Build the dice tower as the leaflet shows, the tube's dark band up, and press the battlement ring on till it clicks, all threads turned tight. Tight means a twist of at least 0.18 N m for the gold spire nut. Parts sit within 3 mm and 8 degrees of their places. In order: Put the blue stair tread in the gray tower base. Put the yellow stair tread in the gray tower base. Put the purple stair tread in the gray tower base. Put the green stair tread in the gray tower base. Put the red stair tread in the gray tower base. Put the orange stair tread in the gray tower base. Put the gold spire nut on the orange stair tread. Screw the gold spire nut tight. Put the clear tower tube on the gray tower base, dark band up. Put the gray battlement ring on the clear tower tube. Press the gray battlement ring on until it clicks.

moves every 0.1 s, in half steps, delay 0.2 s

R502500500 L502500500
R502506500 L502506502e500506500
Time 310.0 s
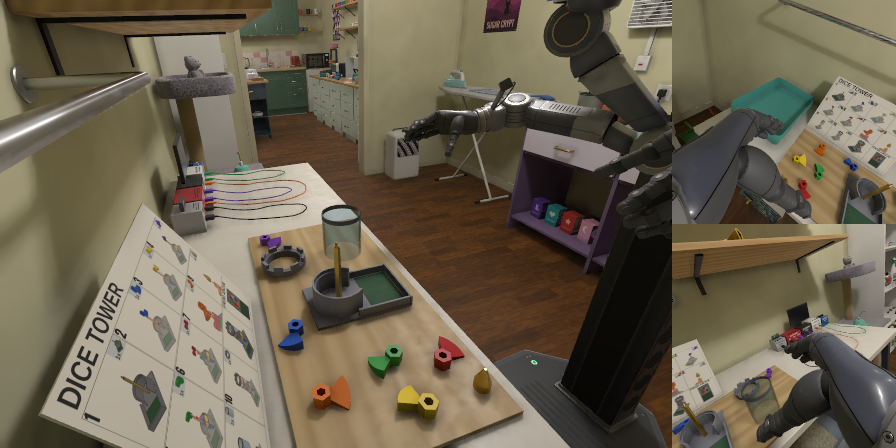C527 R554557465432551447428469563096t515488623i521606624m504606625r487607622l472604602e662554424 L581542346429563530536497593096t515512623i521394624m504394625r487393622l472396602e672573362

R502518500e500520500 L502518502e500520500
R502534502e500534500 L502534500e500534500
R502540502e500542500 L502542500e502540500
R500536500e500542500 L502538500e494542499
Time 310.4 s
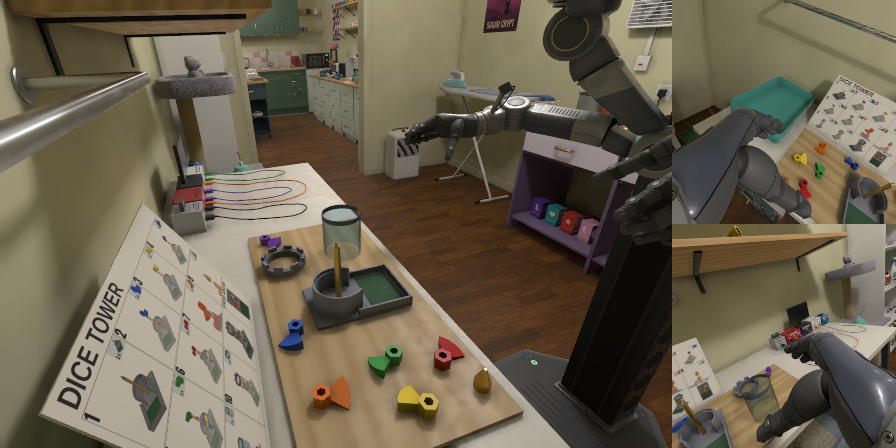C527 R554560465432551447428469563096t515488623i521606624m504606625r487607622l472604602e662555423 L581545346429563530536497593096t515512623i521394624m504394625r487393622l472396602e673575362

R500524500e500530500 L502522500e492530499
hold
hold
hold
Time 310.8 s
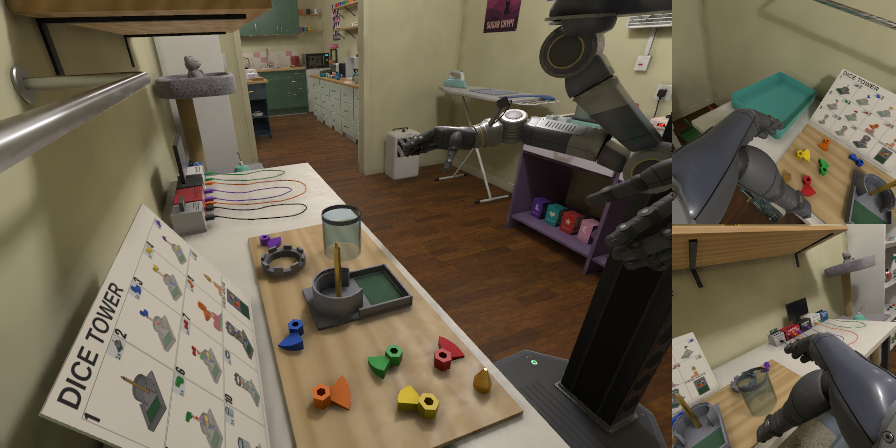C527 R554567465432551447428469563096t515488623i521606624m504606625r487607622l472604602e662564424 L581552346429563530536497593096t515512623i521394624m504394625r487393622l472396602e672583362

Re493500493
Re484500484
hold
hold
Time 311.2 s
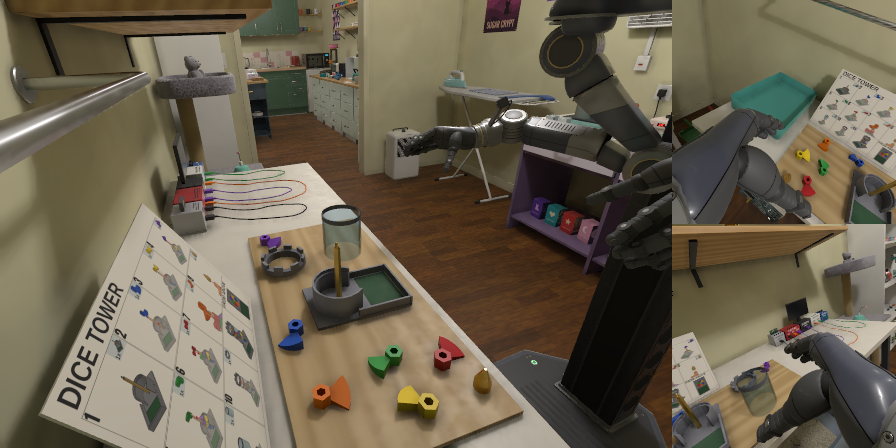C527 R554566465432551447428469563096t515488623i521606624m504606625r487607622l472604602e661564423 L581552346429563530536497593096t515512623i521394624m504394625r487393622l472396602e672583362

hold
L502500502
B505497499
B514490498
B525483496
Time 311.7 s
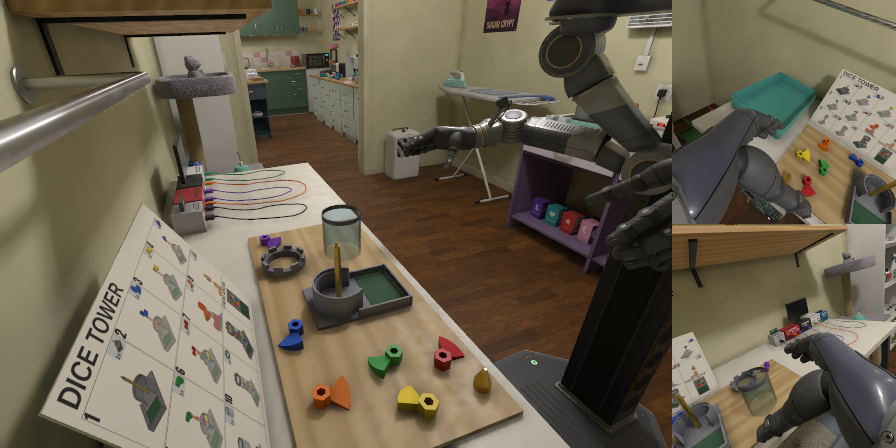C527 R554567465432551447428469563096t515488623i521606624m504606625r487607622l472604602e660564422 L581552346429563530536497593096t515512623i521394624m504394625r487393622l472396602e672583362

B535477494
B543471492
B548467492
B550465491
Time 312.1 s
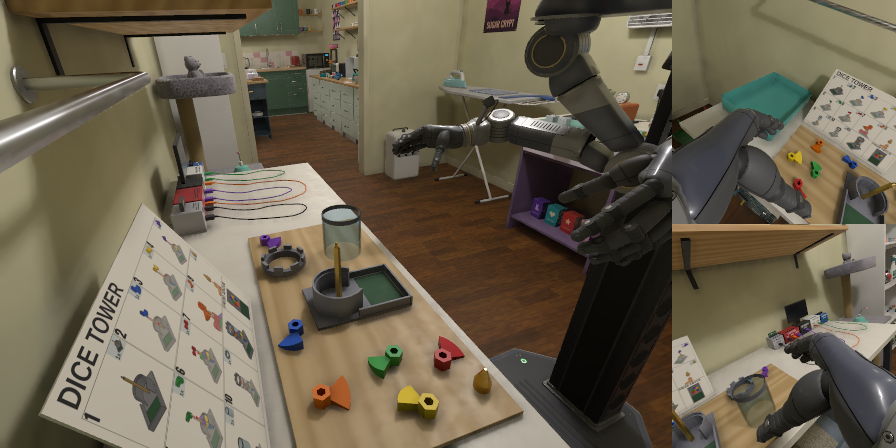C527 R544566468431551448429469564096t515488623i521606624m504606625r487607622l472604602e648564424 L569551349429563531537497593096t515512623i521394624m504394625r487393622l472396602e660583364

B551465491
B549467491
B545470492
B539474493
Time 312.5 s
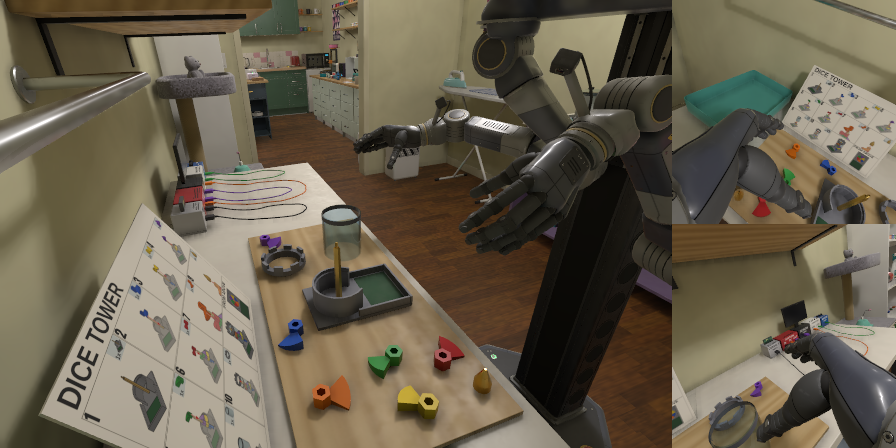C527 R518567477430551450431469565096t515488623i521606624m504606625r487607622l472604602e623564430 L540552358430563533540497592096t515512623i521394624m504394625r487393622l472396602e633583370

B531479495
B521485497
B511492498
hold
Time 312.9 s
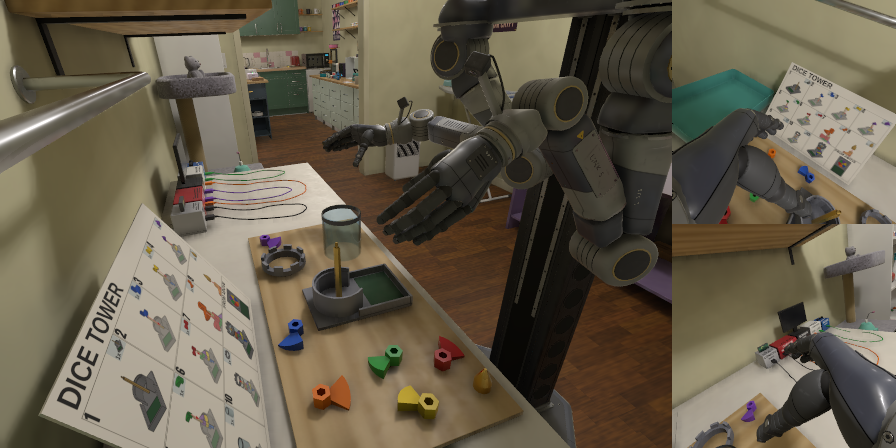C527 R498567485429551451432470567096t515488623i521606624m504606625r487607622l472604602e602564435 L517552365431564534542497591096t515512623i521394624m504394625r487393622l472396602e611583375

hold
hold
hold
hold
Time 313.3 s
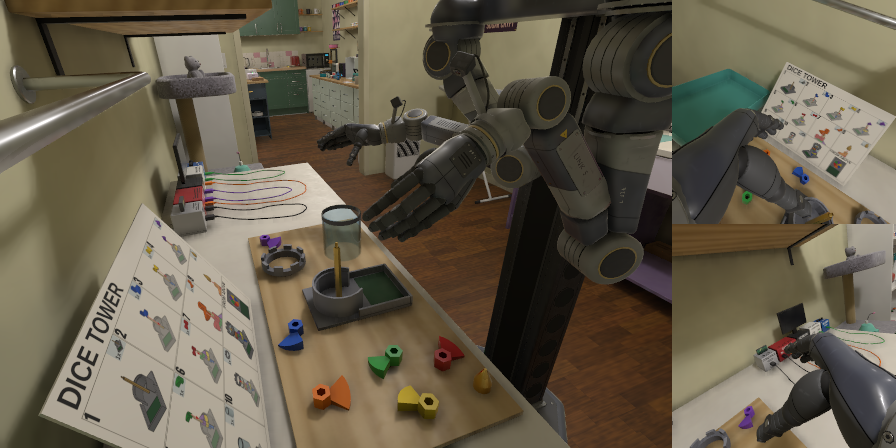C527 R496566486429551452432469567096t515488623i521606624m504606625r487607622l472604602e599564436 L515552366431563534542497591096t515512623i521394624m504394625r487393622l472396602e608583376

hold
hold
hold
hold
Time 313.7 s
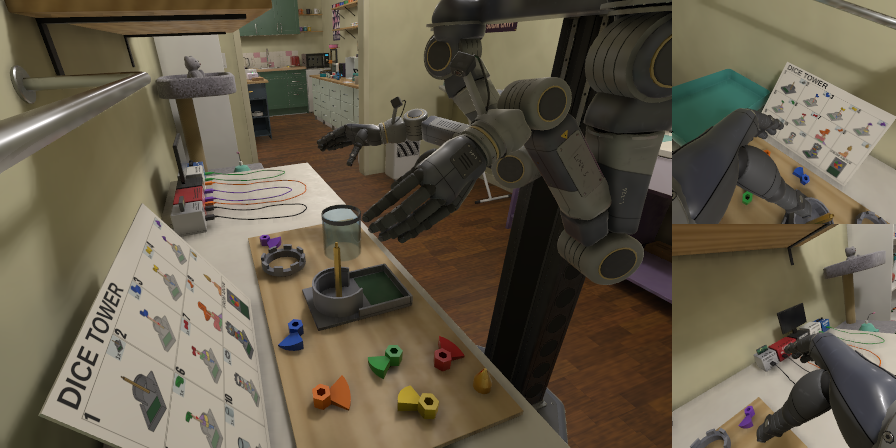C527 R495567486429551452432469567096t515488623i521606624m504606625r487607622l472604602e599564436 L515552366431563534542497591096t515512623i521394624m504394625r487393622l472396602e607583376

Lm500502500
Li498500500m500519499r500511501l500502501
Li496500500m500544485r500542494l502524507
Li495500500m501556462r502564467l506554496
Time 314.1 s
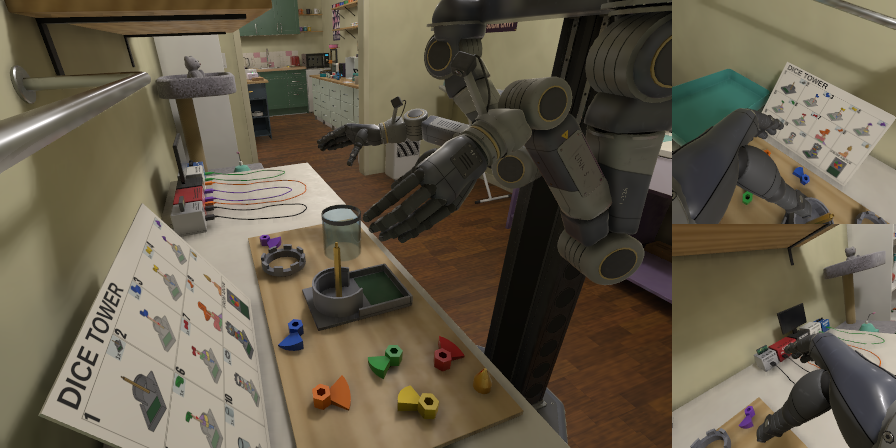C527 R496567486429551452432469567096t515488623i521606624m504606625r487607622l472604602e599564437 L515552366431563534542497591096t515512623i521394624m504394625r487393622l472396602e607583376

Lm502542456r503552448l507562468
Li498500500m502519468r502525456l504539454
Ll502512462
Lm501501493
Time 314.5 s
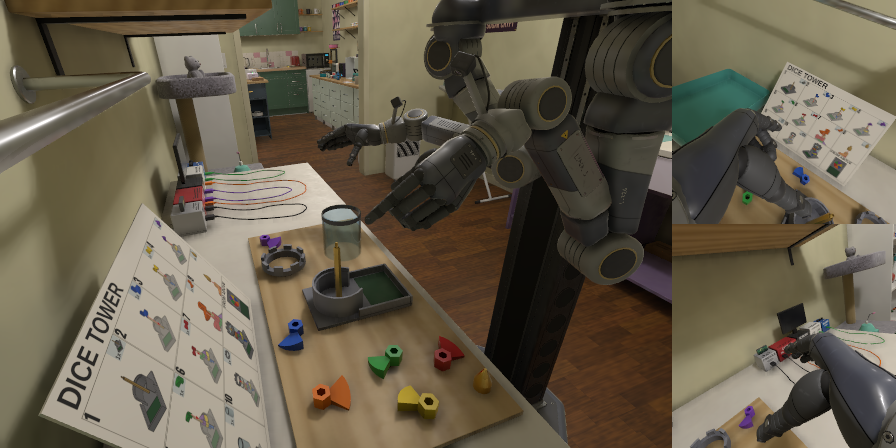C527 R495567486429551452432469567096t515488623i521606624m504606625r487607622l472604602e599564436 L515552366431563534542497591073t515512623i516395624m505452592r489457592l477449599e607583376

Lm500500495r500499495l501499494
Rm500498500 Lr500500498l500500498
Ri498500500m500481499r500489501l500498501 Lr500500498l500500499
Ri496500500m500456485r500458494l502476507 Lr500500498
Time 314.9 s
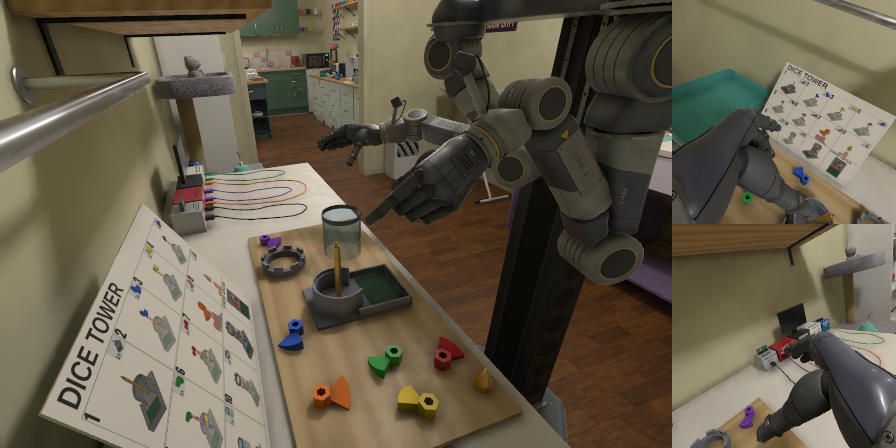C527 R495567486429551452432469567096t515488623i521606624m504606625r487607622l472604602e599564436 L515552366431563534542497591072t515512623i516395624m506457576r490461570l479461561e607583376

Ri495500500m502444462r502436467l506446496 Lr500500498
Rm502458456r503448447l507438468
Ri498500500m502481468r502475456l504461454 Lr500499499
Rl502488462
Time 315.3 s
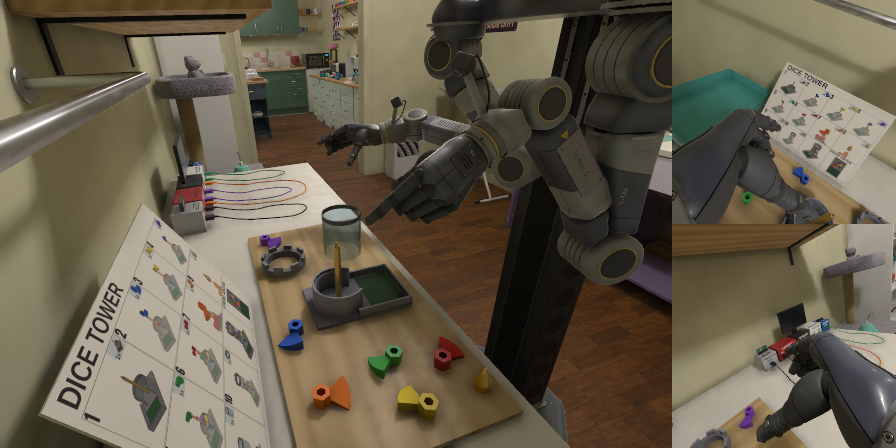C527 R495567486429551452432469567081t515488623i517606624m504562610r488564615l474578609e599564436 L515552366431563534542497591072t515512623i516395624m506456574r490460567l479461560e607583376

Rm500499493
Rt500501500i500499500m500500495r500501495l501501494 Lt500499500i500501500
R496498494497498492500t500509501i499491501l500500498 L502510494498506496500t500491501i499509501
R489498483490494479500t500513501i500489501 L505528482495514492500t500489501i500511501
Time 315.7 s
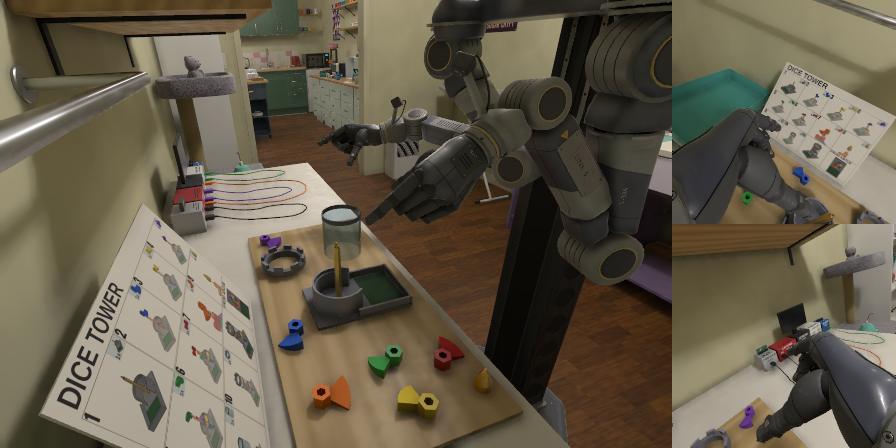C527 R496567486429551452432469567072t515488623i516605624m506543578r490539571l479539562e599564436 L515552366431563534542497591072t515512623i516395624m506456574r490460566l479461560e607583376

R484496469484488469500t500515501i500485501 L511550469491520487500t500485501i500516501
R479494456483486461500t500513500i500486500 L516568457487526483500t500487500i500514500
R476494450485488461500i500493500 L518578451487528483500t500487500i500512500
R476494446489490465500t500517500i500485500m500500499r500500498l501500499 L518582449485528485500t500491500i500508500l500500499
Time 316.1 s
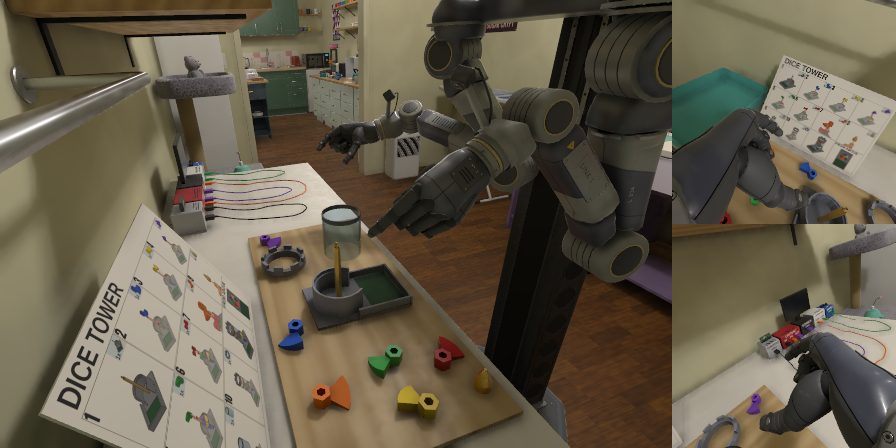C527 R494566482439557445426484565053t515500624i515593625m506544574r490540567l478539560e596569442 L516558362438569538550497587054t515501624i515407625m506456574r490460566l479461560e611582378

R477506438496494476500t500505500i500496500m501500500r500500499l501500500 L518584449483528485500t501473497i502525497m500500497r500500498l500500498
R476526428503498488500t501515499i501484499m500500499r500500499l500500499 L518582449483528485500t500494500i500507500m500500499r500501500l501500500
R474540420509500493500t500497500i500503500m500500501r500500501l500500501 L518582449483528485500t499503500i499495500m500500501r500500501
R475542414515500491500 L520582449481528486500t499512501m500500502l500500501
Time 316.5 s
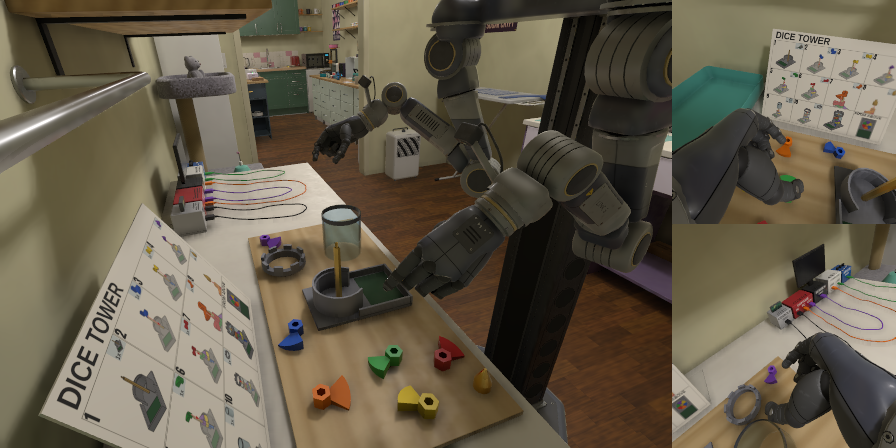C527 R489566469459565436420508560031t515515624i515578625m506544574r490540565l479539559e588578459 L520577351456580541567498574029t515485624i516424625m506456574r490459565l478461559e616581381

R475542412519500489500 L520582451481528488500
R475542412519502491500 L518582453481530488500
R475542410519502491500 L515572459481526490500
R478540406517500489500 L513554469485520493500
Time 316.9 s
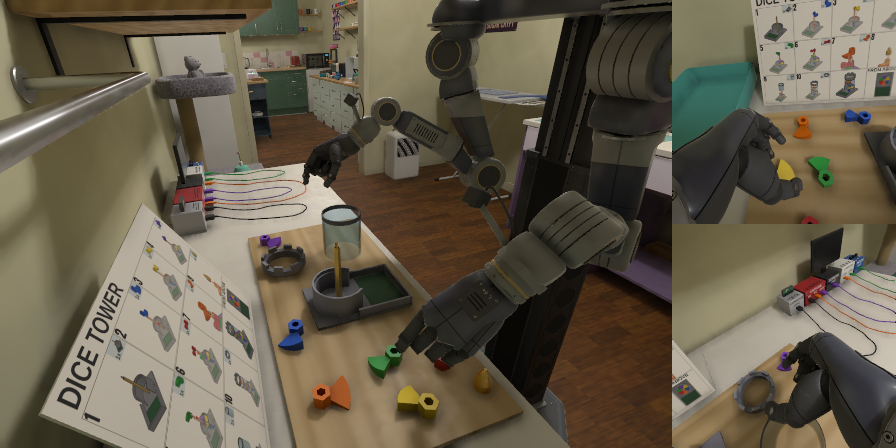C527 R483576450464574443420508560034t515513624i515580625m506544575r490540566l479539560e589579466 L525596340474589538581499558034t515487624i515419625m506456574r490460566l478461560e613582382

R481538408517500489500 L509532483488512495500
R483538410519502489500 L504510494494506498500
R483536408519502489500e319470528
R484532404517502489500
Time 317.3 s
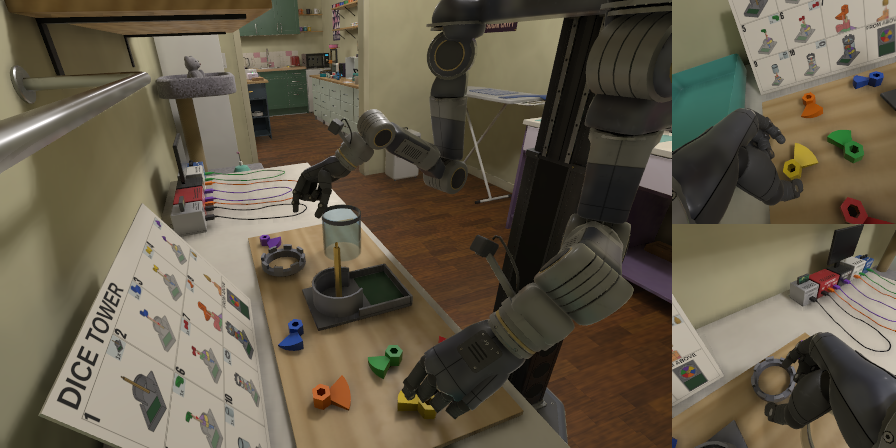C527 R478586430470584454421505561035t515513624i515581625m506544575r490540567l479539560e566583480 L528608332484594531589500545035t515488624i515419625m506456574r490460566l478461560e609582382

R488530403517502489500
R492530401517500489500
R496532399517500487500
R500534402517500487500
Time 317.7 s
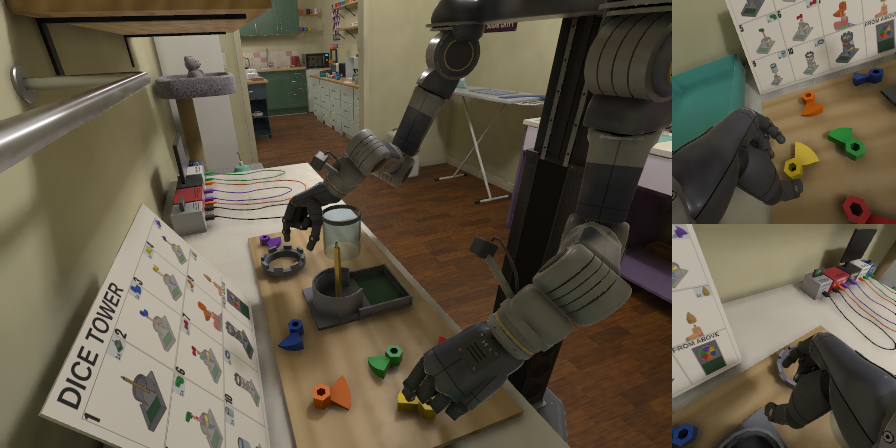C527 R474594409476591467423502563035t515513624i515581625m506544575r490540567l479539560e533575477 L528608332485594531590500544035t515488624i515419625m506456574r490460566l478461560e609583381

R502536406515500489500e464450401
R503536412513500493500e480450404
R506532428508500495500
R506526448
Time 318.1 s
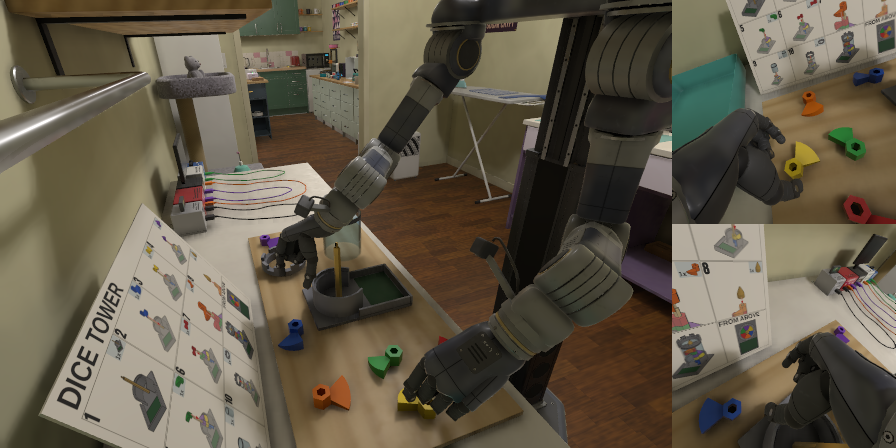C527 R474602388484597480423501564035t515513624i515581625m506544575r490540567l479539560e521565456 L528608332485594531590500544035t515488624i515419625m506456574r490460566l478461560e609583381

R504516472500500498500
R503506492
hold
hold
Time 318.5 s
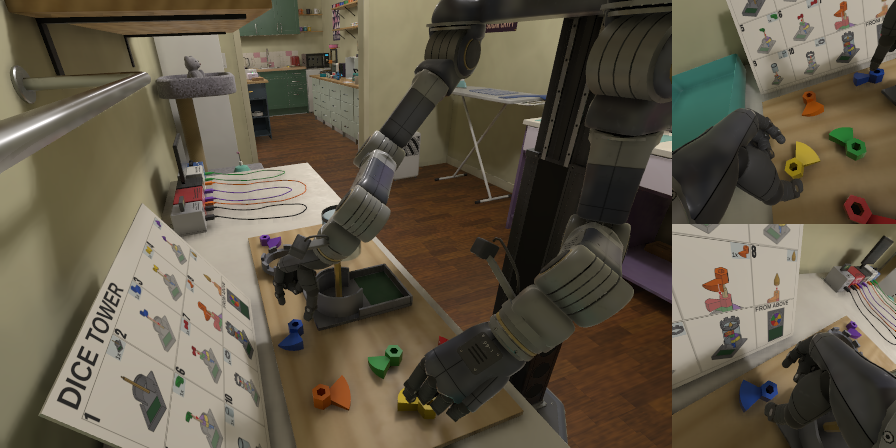C527 R475608375487598484423500564035t515513624i515581625m506544575r490540567l479539560e521558442 L528608332485594531590500544035t515488624i515419625m506456574r490460566l478461560e609583382

hold
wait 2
L502498504
R502498504
L502498502
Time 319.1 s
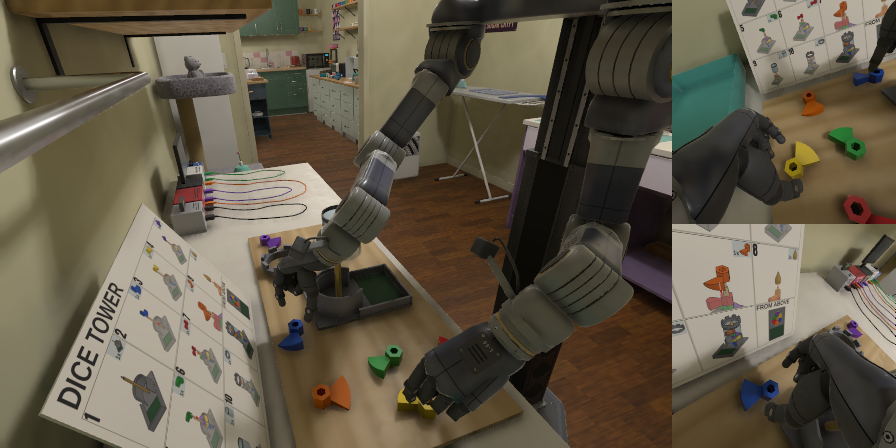C527 R475608375487598484423500564035t515513624i515581625m506544575r490540567l479539560e521558442 L528608332485594531590500544035t515488624i515419625m506456574r490460566l478461560e609583381

hold
hold
R498514500t500506500i500495500
R496530500
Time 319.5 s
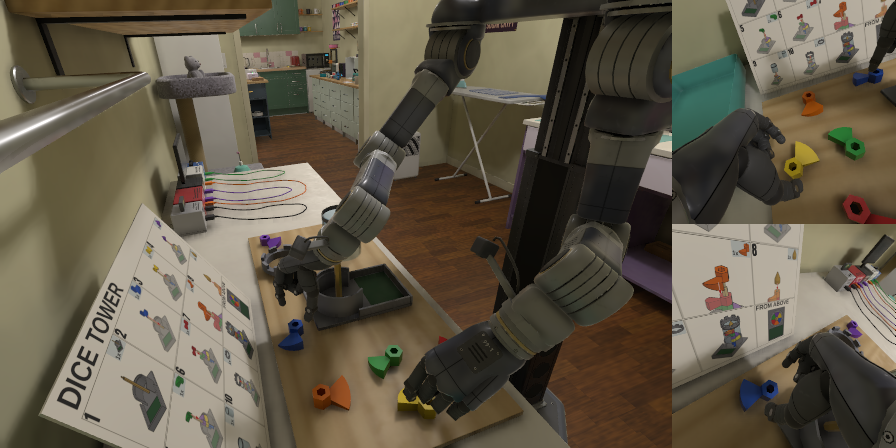C527 R475608375487598484423500564035t515513624i515581625m506544575r490540567l479539560e521558442 L528608332485594531590500544035t515488624i515419625m506456574r490460566l478461560e609583382

R498534500i500495500
R500532502t500504500i500495500
R500526502t500504500i500495500
R500516502i500495500
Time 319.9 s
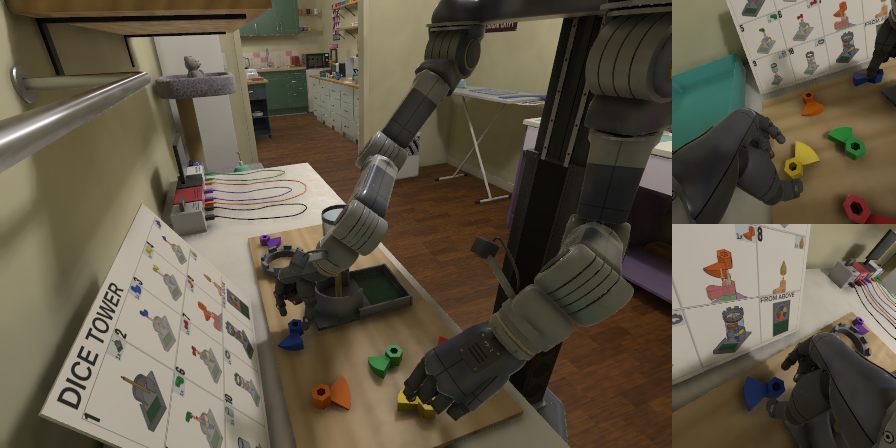C527 R474614375487598484423500564027t515518624i515576625m506544575r490540567l479539560e522558441 L528608332485594531590500544035t515488624i515419625m506456574r490460566l478461560e609583382

R502506502t500504500i500495500
R502502502500500502500t500504500i500495500
Rt500504500i500495500
Rt500505500i500495500
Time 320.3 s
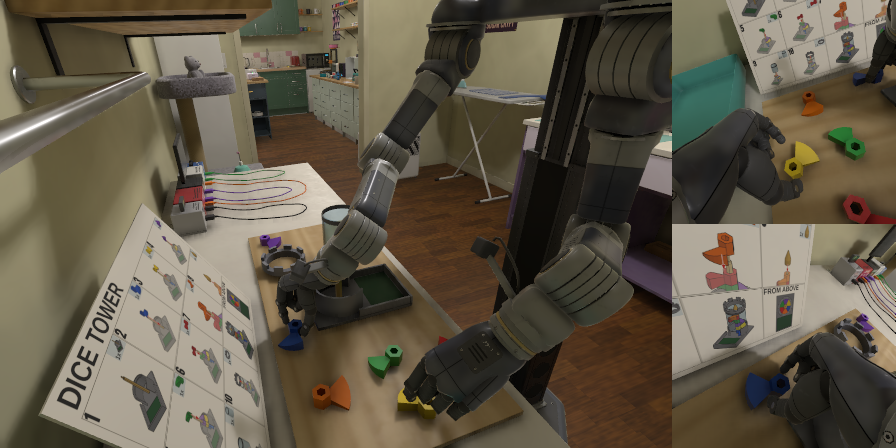C527 R474618375487598484423500564020t515522625i516570626m506544575r490540567l479539560e523559441 L528608332485594531590500544035t515488624i515419625m506456574r490460566l478461560e609583382

Rt500505500i500495500
Rt500505500i500494500
Rt500502499i500497499
Rt500507498i501492498m500500498r500500498l500500498
Rt501513496i502488496m500500497r500500497l501500497
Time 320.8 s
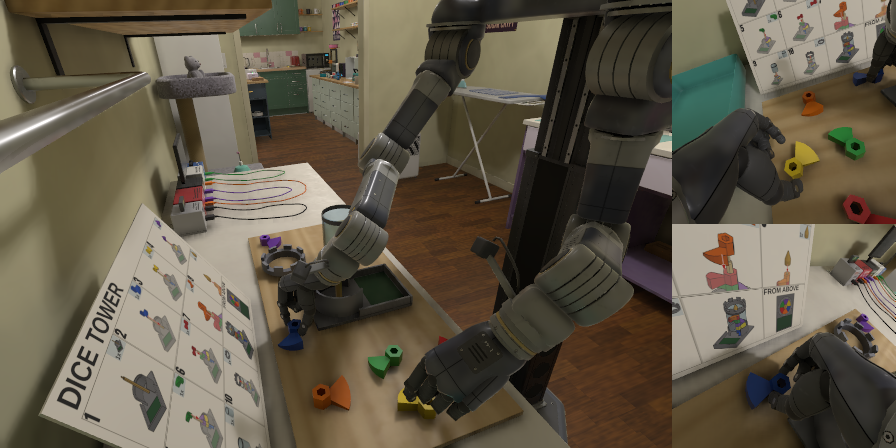C527 R474618375486598484423499564013t516527625i515565626m506544575r490540567l479539560e523559441 L528608332485594531590500544035t515488624i515419625m506456574r490460566l478461560e609583382

Rt501515496i502486496
R502496504500498500500t501516496i502485495m500500497r500500497l501501497
R502490504500488500500t501515496m500500497r500500497
R502484502500474500500m500500497l500500498
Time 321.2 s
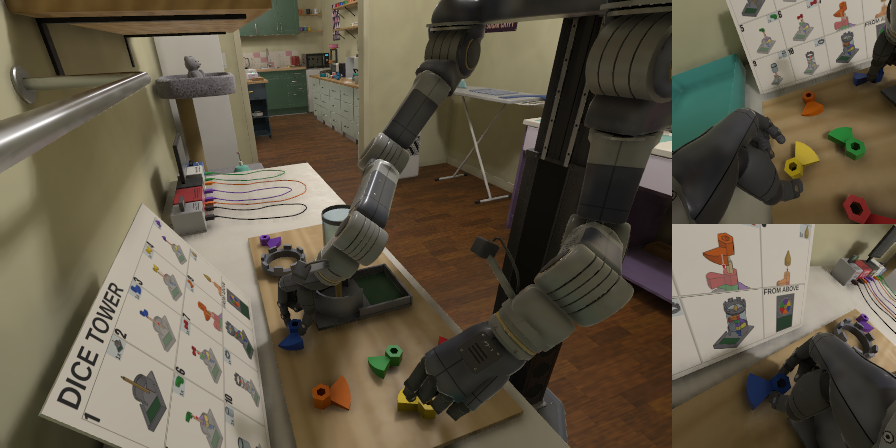C527 R474618375486598484423500564011t515528624i516564626m506544572r490540564l479539557e523559441 L528608332485594531590500544035t515488624i515419625m506456574r490460566l478461560e609583382

R502478504500460500500m500500497r500500497l500500498
R502470506500448500500e485518565
R504464506498442500500m500500497r500501497l500501498e484516569
R505462506498442500500e489514565
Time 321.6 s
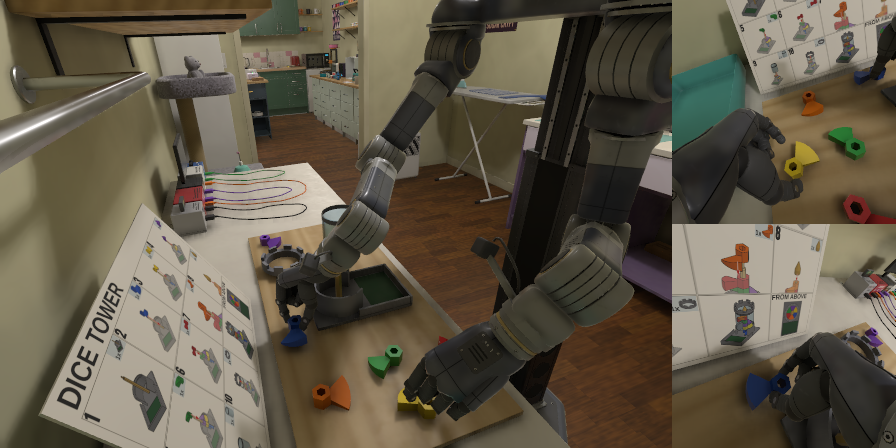C527 R474615375489598482413499549011t515528624i516563625m506544569r490540561l479540555e522562448 L528608332485594531590500544035t515488624i515419625m506456574r490460566l478461560e609583382

R507460507500442500500m500500497r500501498l500501498e491510559
R507460507500442500500e492506555
R507460509500442500500m500500497r500501498l500501498e490502551
R507460511500442500500e488496547
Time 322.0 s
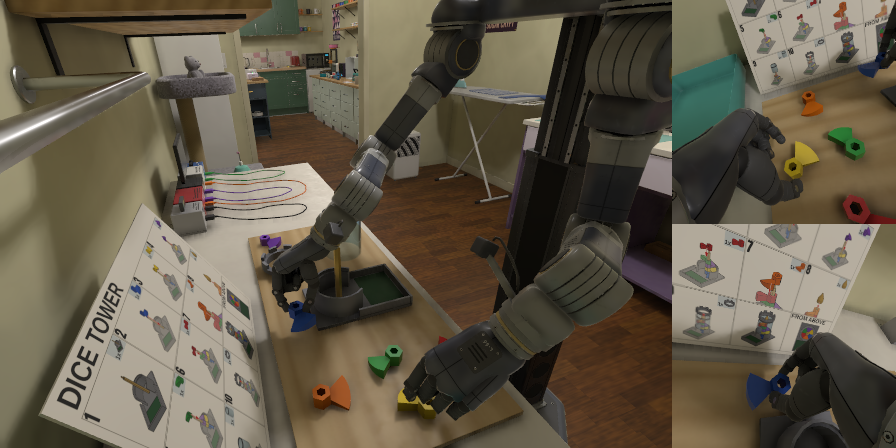C527 R475607376498598479400500507011t515528624i516563625m506544566r490541558l478541553e519565462 L528608332485594531590500544035t515488624i515419625m506456574r490460566l478461560e609582382

R507462511500442500500e486490543
R507462511500444500500m500501499r499502499e483486539
R509462511500442500500e479482534
R509462511500442500500e475476530
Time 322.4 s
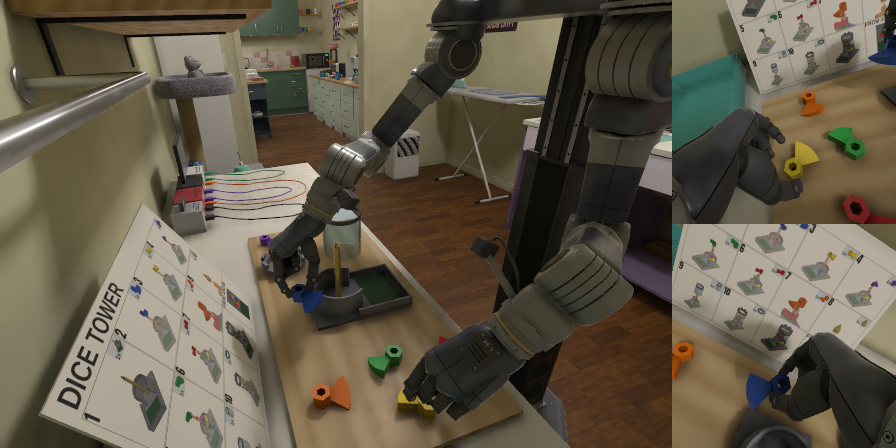C527 R477598378507598481407500464011t515528624i515563625m506544563r490542556l478542551e517564473 L528608332485594531590500544035t515488624i515419625m506456574r490460566l478461560e609582382

R509462511500442500500
R511462513500442498500
R513462515498442498500
R513464515498442500500
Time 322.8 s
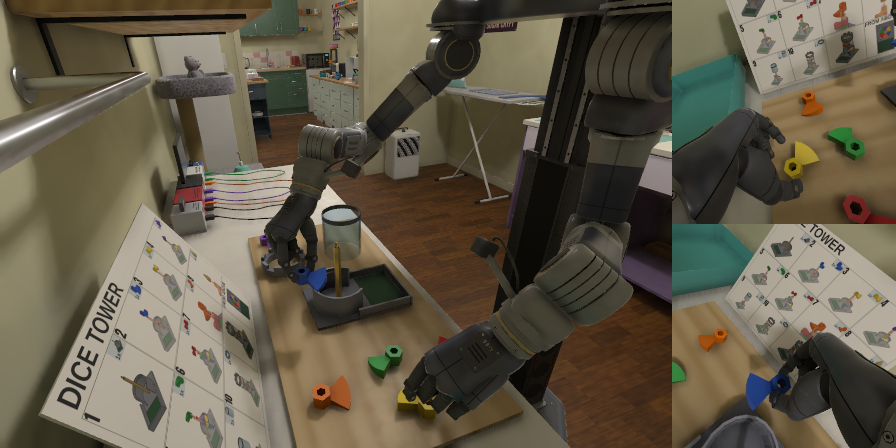C527 R479590380514598486431500428011t515528624i515563625m506545562r489543556l478542551e512559480 L528608332485594531590500544035t515488624i515419625m506456574r490460566l478461560e609582382

R515464515500442500500
R515466517500442500500
R516470521500442500500
R520474524500442500500
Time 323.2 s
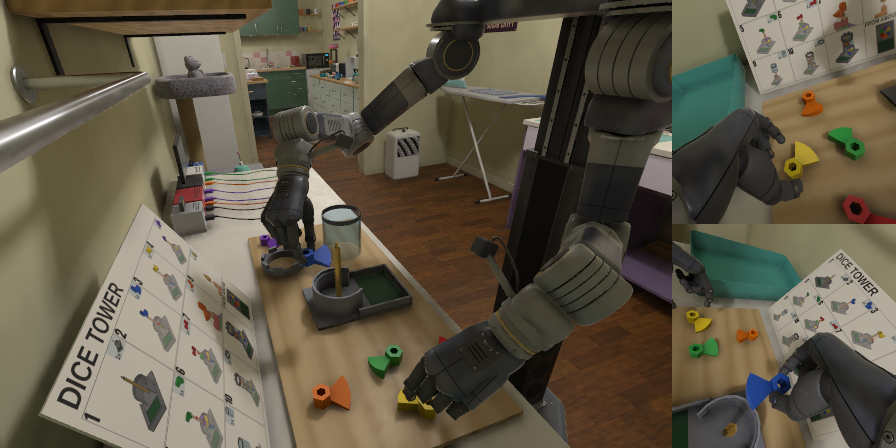C527 R482582383520598493468500405011t515528624i515563625m506545562r489543556l478542551e507553481 L528608332485594531590500544035t515488624i515419625m506456574r490460566l478461560e609582382

R524480526500442500500e481472486
R526488526500442498500e483474485
R530496525500442498500e487480481
R534500523500442500500
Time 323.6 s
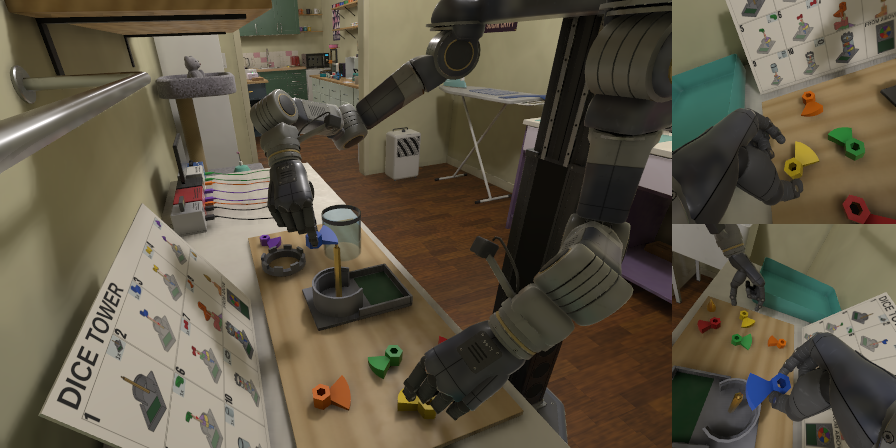C527 R486577389520598502512500401011t515528624i515563625m506545562r489543556l478542551e503548479 L528608332485594531590500544035t515488624i515419625m506456574r490460566l478461560e609582382

R532504521500442500500
R529504516500444500500
R525504510500452500500
R517502507500464500500
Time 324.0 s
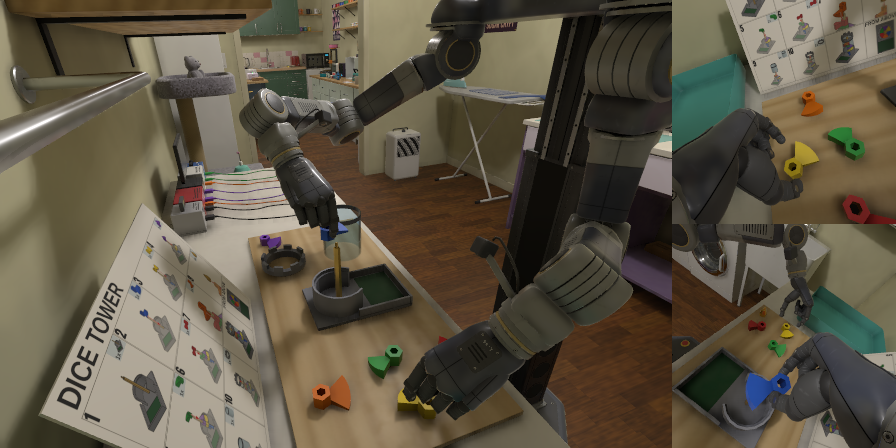C527 R492577394518598511554499416011t515528624i515563625m506545562r489543556l478542551e501544475 L528608332485594531590500544035t515488624i515419625m506456574r490460566l478461560e609582382

R510500505500480500500
hold
hold
hold
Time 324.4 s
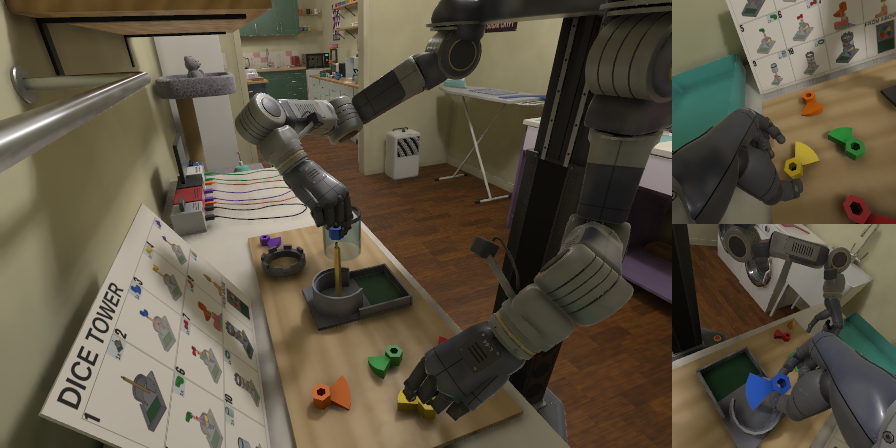C527 R496577395514598515575499434011t515528624i515563625m506545562r489543556l478542551e500542469 L528608332485594531590500544035t515488624i515419625m506456574r490460566l478461560e609582382

R500508502502502500500 L502516500t500494500i500505500
R500518502502504500500 L502532500
R502520502 L502536500500498500500i500505500
R502520502 L500532502t500496500i500505500
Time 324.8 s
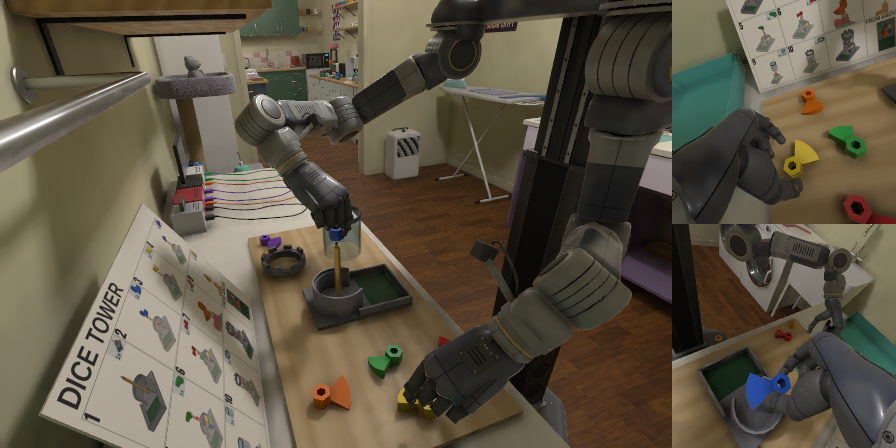C527 R495579396515598516574500433011t515528624i515563625m506545562r489543556l478542551e500542469 L528611332485594531590500544031t515485624i515421625m506456574r490460566l478461560e609582382

R500518502e500500502 L500524502t500496500
R502516500 L502516502i500504500
R502516502 L502508500t500496500i500504500
R502520502 Lt500496500i500504500
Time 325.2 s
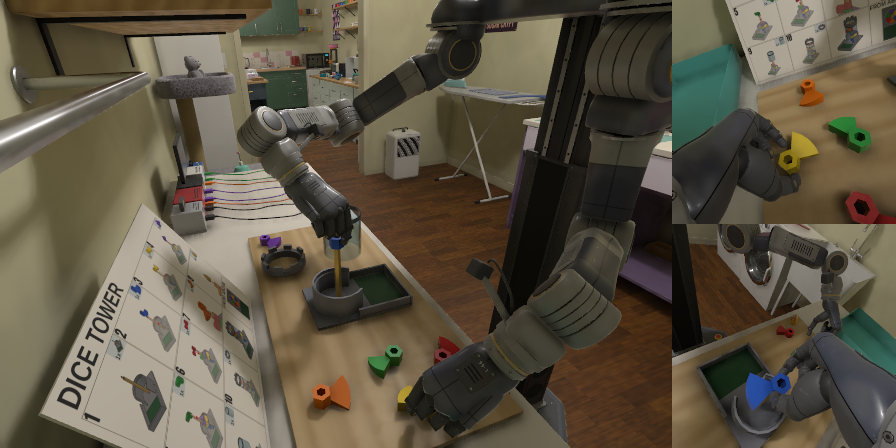C527 R495583396515598516574500432011t515528624i515563625m506545562r489543556l478542551e501544470 L528617332485594531589500545023t515480624i515426625m506456574r490460566l478461560e611582382

R500528502 Lt500496500i500504500
R502538502 Lt500496500i500504500
R502550502 Lt500496500i500504500
R502560502 Lt500496500i500504500
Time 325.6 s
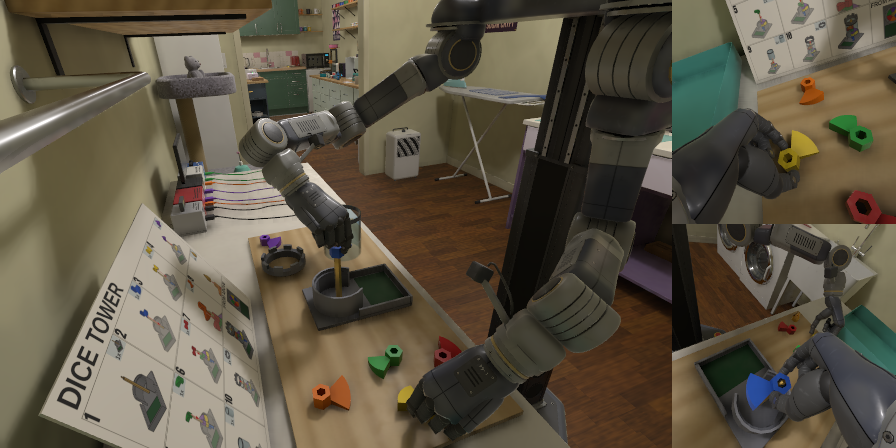C527 R495589396515598516574500432011t515528624i515564625m506545562r489543556l478542551e501545469 L528618332485594531589500545017t515476624i515431625m506457574r490460566l478461560e612582382

R502556502 Lt500495500i500504500
R502546502 Lt500495500i500505500
R502534502 Lt500497499i500504499r500500499
R502524502 L502500502t501492497i501509497m500500498r500500497l501500498
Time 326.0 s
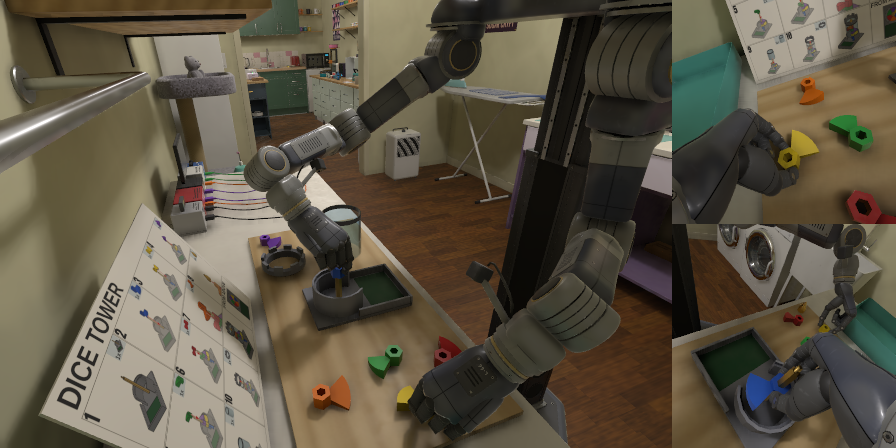C527 R495601396515598516574500432011t515528624i515564625m506545562r489543556l478542551e504549468 L528618332485594531589500545012t515472625i515434626m506457574r490460566l478461560e612582382

Lt501486496i502514496m500500497
R502502502 Lt501486496i502513496m500500497r500500497l501499497
Lt501485496m500500497r500500497
Li502513496m500500497l501500498
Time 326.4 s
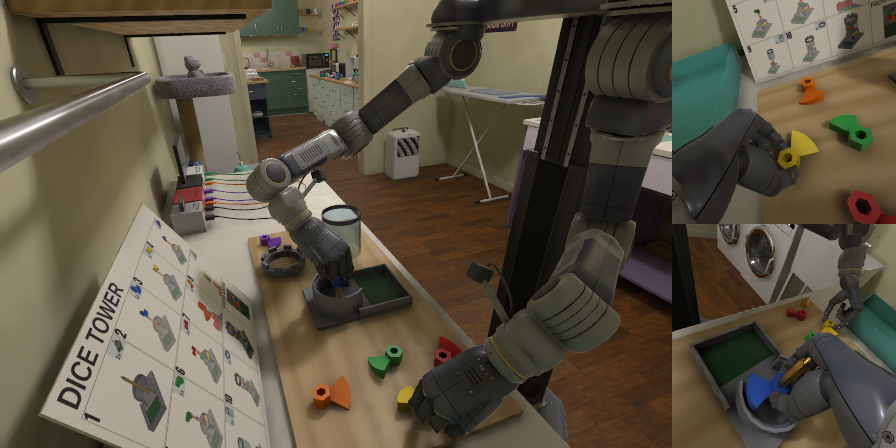C527 R495606396515598516574500432011t515528624i515563625m506545562r489543556l478542551e505551467 L528618332485594531589500545010t515471624i515435625m506456572r490460563l479461557e612582382

Rt502511497i502489497 L502496502m500500497r500500497l500500498
Rt500504499i500496499 L500480504
Rt500499500i500501500 L495462510500502500500m500500497r500500497l500500498
Rt500498500i500502500 L486444523500504502500
R500498502500502500500t500497500i500503500 L479432538500506502500m500500497r500499497l500499498
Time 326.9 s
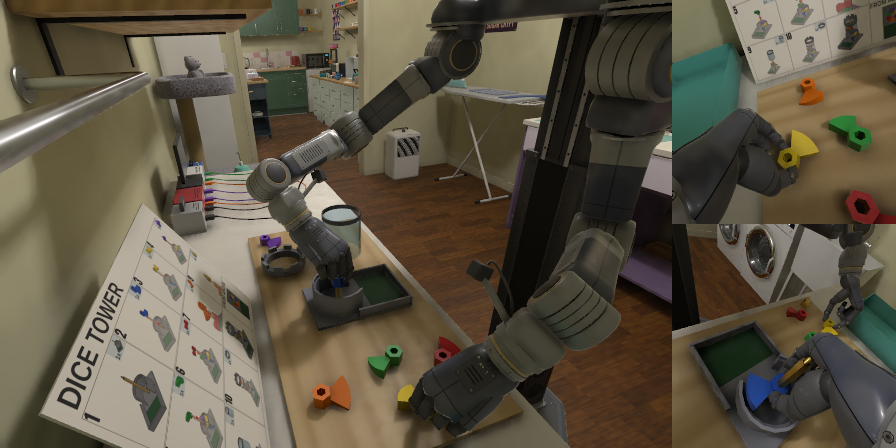C527 R495606396515598516574500432012t515528624i516564626m506545562r489543556l478542551e505551467 L528617332485594531589500545010t515471624i515435625m506456568r490460560l479460555e612582382

R496494504500514500500t500496500i500504500e499500516 L472428554
R489490507498528500500t500489500i500512500m500499505r500498504l500498504 L467428566500504500500m500500497l500499498
R483486511498542500500t500488500i500514500m500498507r500499503l500499503 L464432575500506500500
R477482514500554500500m500499509r500498507l501498506 L463436581m500499498r500499499l500499499
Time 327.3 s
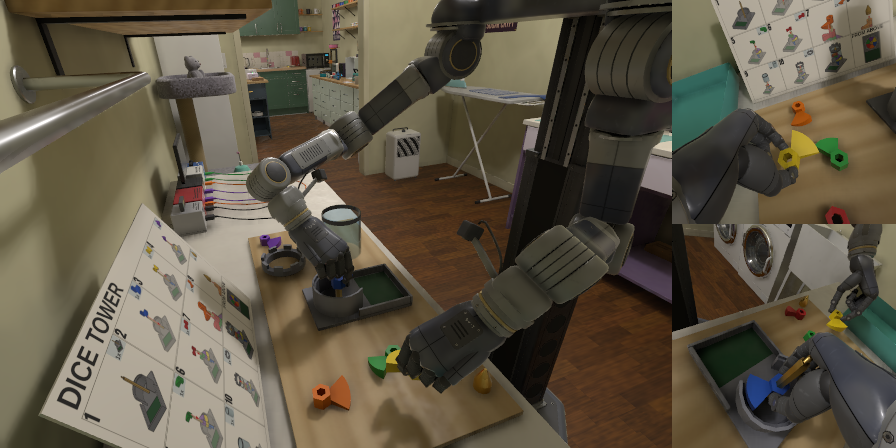C527 R495605396515598516571500429017t515524624i515568626m506545562r489543556l478542551e505551469 L523603340485594531591501542010t515471624i515435625m507456565r490459557l478459552e610582381

R470480518500558500500m500500506r500500504l501500503 L463442583500504500500
R466478519500558500500m500500505r500500504l500500503e518514556 L465446585500506500500
R466478521500558502500r500500502l500500502 L465452589502506500500r499498499
R466478525500556502500r500500502 L465458591502504500500
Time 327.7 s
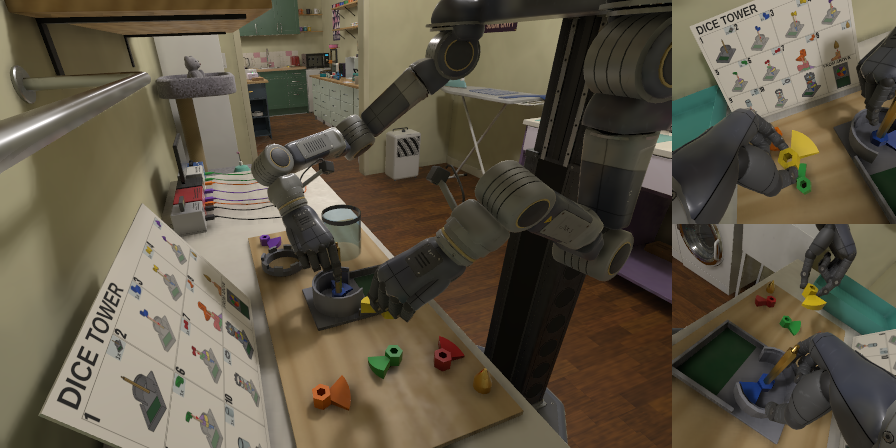C527 R490602398520598508540500408034t515513624i515581626m506543571r490541562l478540556e509556480 L515589357486594531592501539011t515471624i515435625m507455563r490458556l478458551e606583378

R468480527500556500500 L464464593500504500500
R468482527500558500500r500500502l501500501 L462470593500506500500
R470486530500558500500 L459482585
R471488534500558500500r500499501e531518533 L458492573500504500500
